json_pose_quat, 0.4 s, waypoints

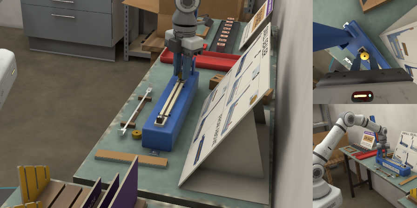R 700 -77 86, -1 0 -100, 59 -81 -1, 25. Base. Camera 506 -1198 592, 10 88 -47, 100 -9 4
{"arm": {"position": [0.700, -0.077, 0.086], "rotation": [0.002, -0.951, -0.310, 0.002], "gripper": 0.025}, "base": [0.000, 0.000, 0.000]}

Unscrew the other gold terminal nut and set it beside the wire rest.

{"arm": {"position": [0.704, -0.078, 0.086], "rotation": [0.004, -0.679, -0.734, 0.002], "gripper": 0.020}}
